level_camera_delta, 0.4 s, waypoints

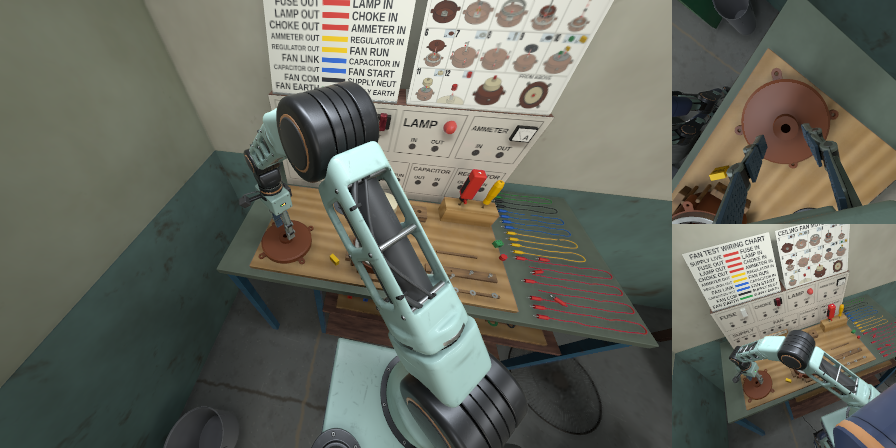R -179 614 475, 2 100 0, -67 1 74, 62. Base. Camera 721, 0 78 63, 100 0 0

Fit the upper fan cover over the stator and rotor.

R497503504501500501500 B500500500
